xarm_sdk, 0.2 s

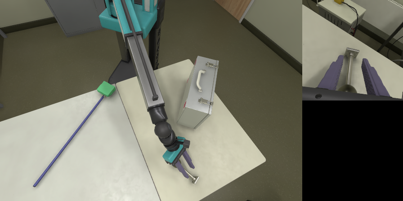R 826 723 70, 36 68 -64, 93 -34 15, 44. Camera 911 543 825, -44 -15 -88, -36 93 2
arm.set_servo_cartesian([825.7, 723.5, 69.7, 166.5, -48.9, 80.2])
arm.set_gripper_position(294)

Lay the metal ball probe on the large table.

arm.set_servo_cartesian([826.9, 723.7, 48.3, 165.9, -48.9, 81.2])
